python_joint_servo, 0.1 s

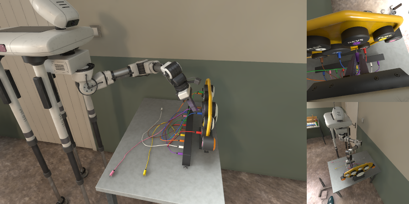R joints -43 95 75 98 -73 -87 -54, 856 -49 1020, 50 0 -87, 0 -100 0, 11. Torso joints 604. Base. Camera 843 -855 1517, -20 84 -50, 98 22 -3
arm.servo_j([-0.757, 1.652, 1.311, 1.714, -1.266, -1.515, -0.944])
arm.gripper.move(0.011)
torso.move(0.604)
base.move(0.000, 0.000, 0.000)

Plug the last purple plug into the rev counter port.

arm.servo_j([-0.742, 1.655, 1.311, 1.698, -1.255, -1.509, -0.942])
arm.gripper.move(0.000)
